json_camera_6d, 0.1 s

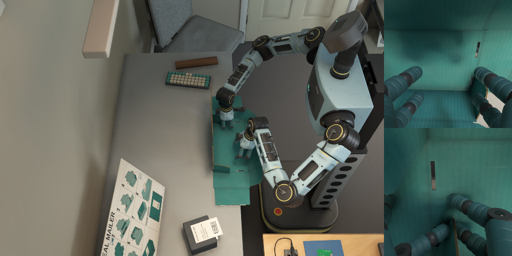R 176 -20 1914, 11 56 82, 0 83 -56, 64, tips 19 -70 129, 19 10 130, -19 9 128, -19 -5 123. L 217 99 1731, -22 51 83, -1 85 -52, 60, tips 19 38 131, 19 -38 131, -19 -39 131, -19 38 131. Base. Camera 2409, -5 -55 -83
{"right": {"position": [0.176, -0.020, 1.914], "rotation": [0.993, -0.063, -0.096, -0.002, 0.828, -0.561], "gripper": 0.064, "thumb": [0.019, -0.070, 0.129], "index": [0.019, 0.010, 0.130], "middle": [-0.019, 0.009, 0.128], "ring": [-0.019, -0.005, 0.123]}, "left": {"position": [0.217, 0.099, 1.731], "rotation": [0.975, 0.126, 0.183, -0.012, 0.852, -0.523], "gripper": 0.060, "thumb": [0.019, 0.038, 0.131], "index": [0.019, -0.038, 0.131], "middle": [-0.019, -0.039, 0.131], "ring": [-0.019, 0.038, 0.131]}, "base": [0.000, 0.000, 0.000]}

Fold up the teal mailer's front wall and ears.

{"right": {"position": [0.176, -0.016, 1.925], "rotation": [0.991, -0.071, -0.110, -0.002, 0.834, -0.552], "gripper": 0.067, "thumb": [0.019, -0.070, 0.130], "index": [0.019, 0.013, 0.132], "middle": [-0.019, 0.004, 0.127], "ring": [-0.019, 0.003, 0.119]}, "left": {"position": [0.282, 0.067, 1.759], "rotation": [0.979, 0.115, 0.168, -0.005, 0.836, -0.548], "gripper": 0.060, "thumb": [0.019, 0.038, 0.130], "index": [0.019, -0.038, 0.132], "middle": [-0.019, -0.038, 0.131], "ring": [-0.019, 0.038, 0.132]}, "base": [0.000, 0.000, 0.000]}
